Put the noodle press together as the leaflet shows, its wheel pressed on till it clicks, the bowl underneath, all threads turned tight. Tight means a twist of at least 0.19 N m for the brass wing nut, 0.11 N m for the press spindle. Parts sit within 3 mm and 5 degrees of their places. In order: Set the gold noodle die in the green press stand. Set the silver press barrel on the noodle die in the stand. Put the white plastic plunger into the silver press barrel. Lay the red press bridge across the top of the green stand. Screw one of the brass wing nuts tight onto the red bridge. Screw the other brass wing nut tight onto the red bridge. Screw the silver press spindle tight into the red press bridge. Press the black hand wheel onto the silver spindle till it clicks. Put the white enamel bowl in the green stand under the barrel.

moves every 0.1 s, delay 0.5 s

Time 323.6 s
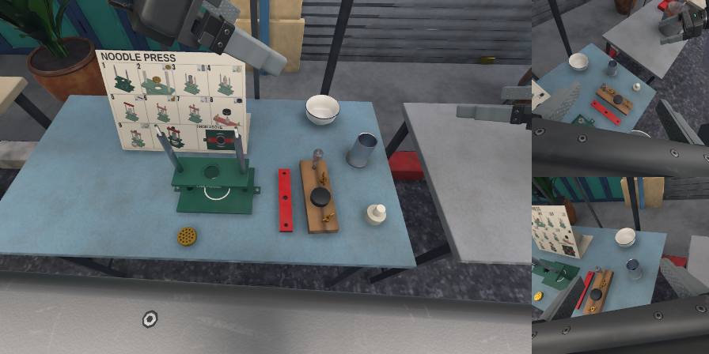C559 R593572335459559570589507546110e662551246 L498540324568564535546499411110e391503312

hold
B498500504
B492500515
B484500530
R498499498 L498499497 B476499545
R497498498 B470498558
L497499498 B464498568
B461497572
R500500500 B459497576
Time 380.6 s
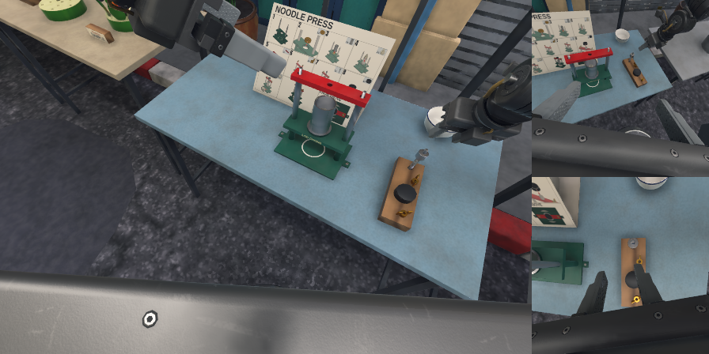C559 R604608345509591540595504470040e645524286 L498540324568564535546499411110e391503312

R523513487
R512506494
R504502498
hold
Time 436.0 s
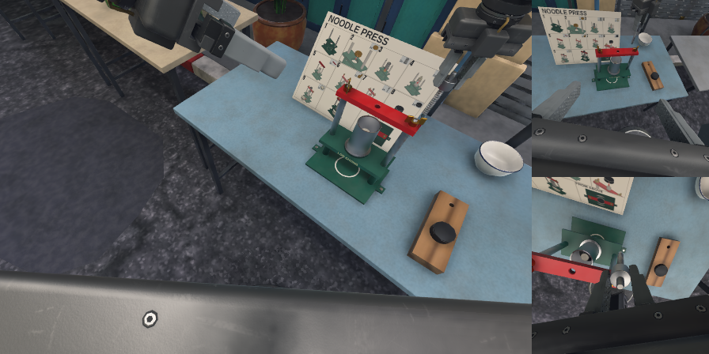C559 R590580361500600500599500485027e612498304 L498541324568564535547499411110e391504312

R471493499500478500500
R475504494500479500500
R481512491500479501500
R489519492500485501500
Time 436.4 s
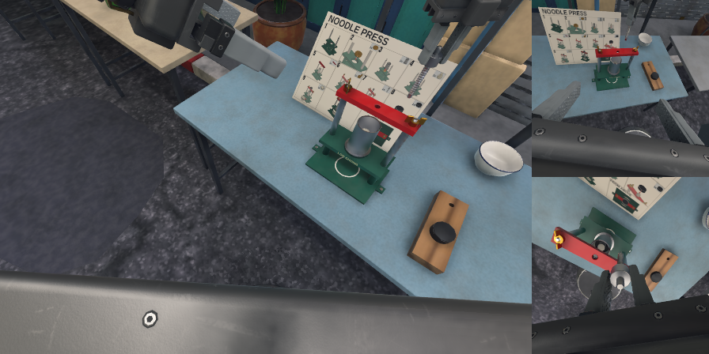C559 R579571365500600500599500513027e600493306 L498541324568564535547499411110e391504312

R496519496500491501500
R499513499
hold
hold
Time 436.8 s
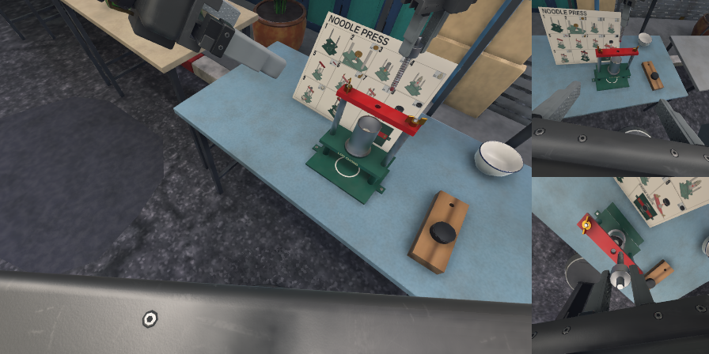C559 R569569365501600500593499538027e595491307 L498540324568564535547499411110e391504312

R500499499
hold
hold
hold
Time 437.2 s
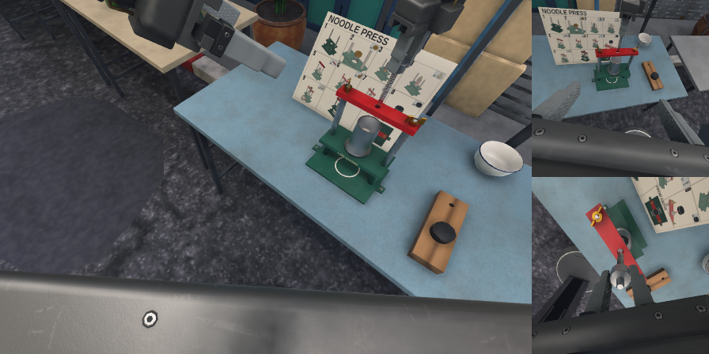C559 R566576363499600500586500551027e597493308 L498540324568564535547499411110e391504312

hold
hold
R500500499
R500502499500499499500
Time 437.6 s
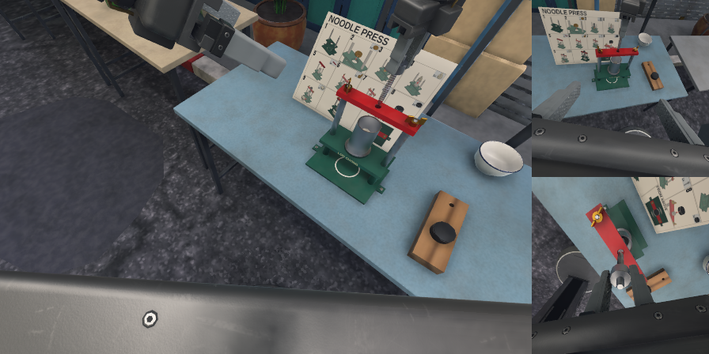C559 R566576363500600500586500551027e597493308 L498540324568564535546499411110e391504312

R500504499
R500506500
R500506500
R500506500
R500505499
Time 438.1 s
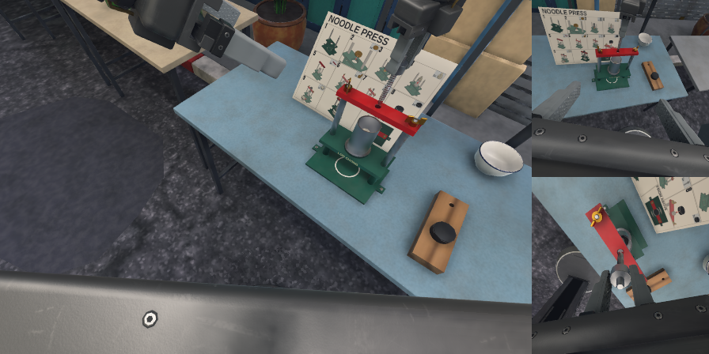C559 R566576363500600500586500551027e598494308 L498540324568564535546499411110e391504312

R500505499
R500505500
R500506500
R500506500
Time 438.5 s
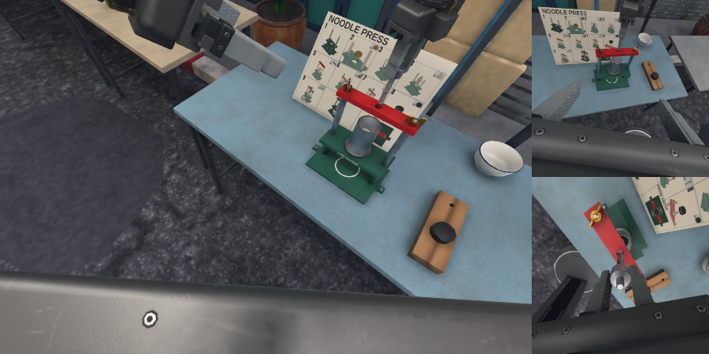C559 R566579363500600500586500551027e598495309 L498540324568564535546499411110e391504312

R500506500
R500504500
hold
hold
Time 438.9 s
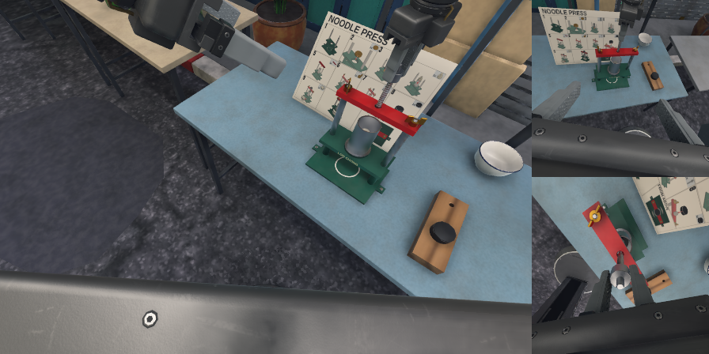C559 R566581363500600500586500551027e598496310 L498540324568564535546499411110e391504312

hold
R500501499500524500500
R500501499500548500500
R500501499500564500500
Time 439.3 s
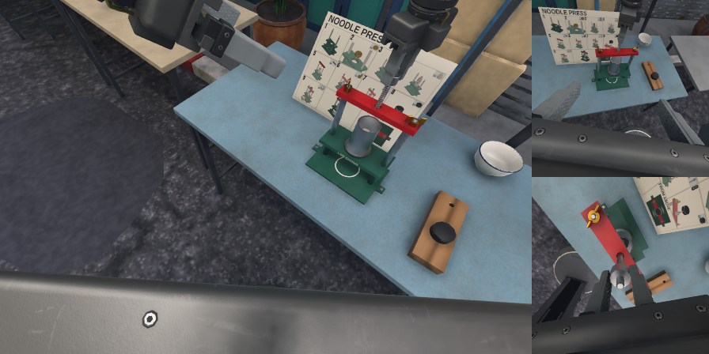C559 R566583363500600500586500551027e598497311 L498540324568564535547499411110e391504312

R501501499500566500500e504507503
R501501499500566500500
R501501499500566499500e499499500
R501501499500566500500
R501501499500566500500e499499500
